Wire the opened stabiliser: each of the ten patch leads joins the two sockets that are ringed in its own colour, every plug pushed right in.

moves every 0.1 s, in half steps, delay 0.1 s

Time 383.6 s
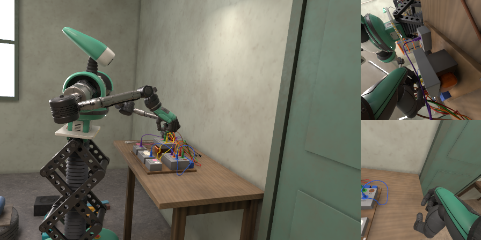C509 R490570577504595530599500487010t517529606i517565608m507543574r490540566l479539559e392546525 L494608712549536420585502553000t515463605i518443608m507455564r490457557l478458551e413571758

Lt503509504i499492500m500500506l501503507
Lt501508502i499493500m500501504r500500504
Lt500502499i500498500m500501503r500500502
hold
L498498503i500501500
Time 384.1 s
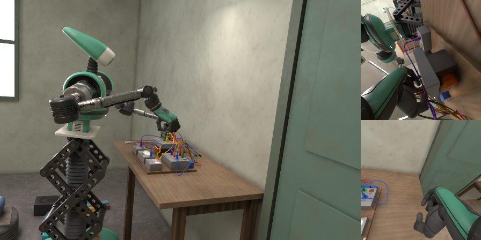C509 R491570577504595530599500487010t517529606i517565608m507543574r490540566l479539559e392546525 L494609712549536420585502553012t518472607i517434607m507457573r490460565l479461559e413571758

L494496513
L489480521501500498500
L483454527
L483434527504500490500
L486434522507502481500
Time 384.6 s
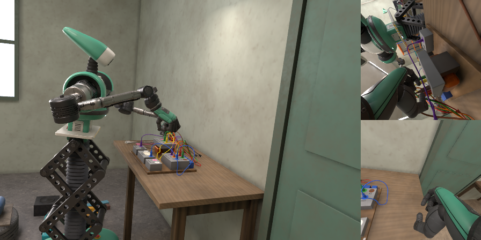C509 R491570577504595530599500487010t517529606i517565608m507543574r490540566l479539559e392546525 L492604716549536421585502553011t518471606i517435608m507457574r490460566l479461559e410569761

L488444516512504470500
L489452514518508457500
L487458518520510449500
L487458520523512446500
L486460522525514445500
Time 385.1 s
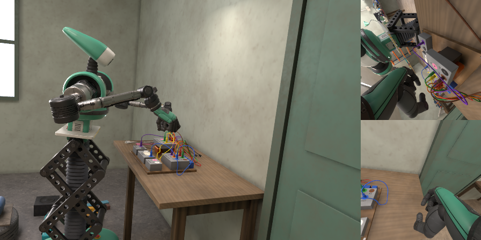C509 R491570576504595530599500487010t517529606i517565608m507543574r490540566l479539559e392546525 L489590721556530423583469547011t518471606i517435608m507457574r490459566l479461559e401562770

L487458520527516446500
L487460520529518447500
L487462520529520450500
L489464521531522451500
L489466521531524451500
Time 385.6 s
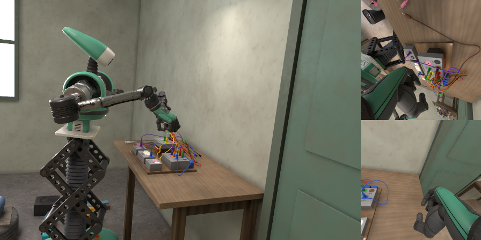C509 R491570577504595530599500487010t517529606i517565608m507543574r490540566l479539559e392546525 L486579726556523421562425522011t518471606i517435608m507457574r490459566l479461559e391553776

L489468521533526452500
L489470521533528455500
L489472521534528458500
L490476520534530458500
L490478520536532459500
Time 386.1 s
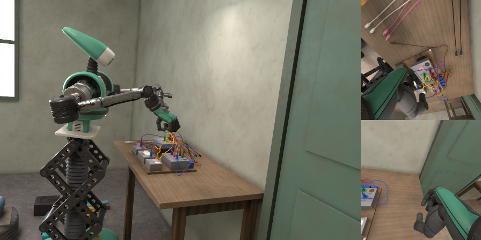C509 R491570577504595530599500487010t517529606i517565608m507543574r490540566l479539559e392546525 L482571732546526415526405485011t518471606i517435608m507457574r490459566l479461559e383545779

L490480520536532461500
L490482520538532462500
L490484520539534465500
L490488520540536466500
L490490520539536468500
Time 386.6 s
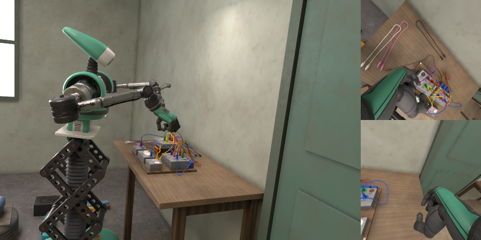C509 R491570577504595530599500487010t517529606i517565608m507543574r490540566l479539559e392546525 L479567737532541415484414452011t518471606i517435608m507457574r490460566l479461559e376538780

L489492517540536471500
L489494517541536472500
L489498517543538473500
L489500517542538475500
L488502516543538477500
